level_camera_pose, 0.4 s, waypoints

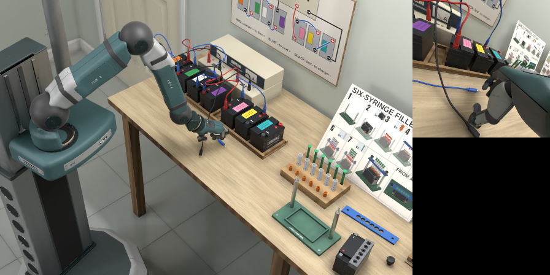R 49 1401 1485, 2 97 23, 99 -6 13, 24, tips 16 18 107, 17 72 108, 6 43 75. Base. Camera 2226, 1 68 73, 100 -2 0
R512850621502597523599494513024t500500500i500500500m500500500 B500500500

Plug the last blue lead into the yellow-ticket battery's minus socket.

R512850621503597523599494513017t500503499i500493499m500500499
